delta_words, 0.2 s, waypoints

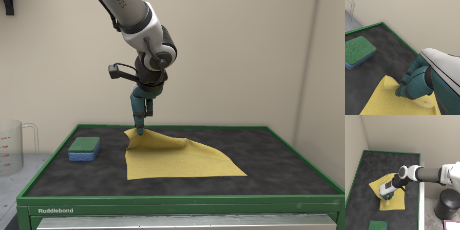R -76 235 678, 0 100 0, -25 0 97, 0, tips 15 39 125, 16 53 126, 6 45 63, -10 43 56. Camera 324, 1 28 96, 100 -3 0

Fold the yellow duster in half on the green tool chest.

R right 1 down 31 near 30 ccw 7t501514495i502487495m500500500r500499500
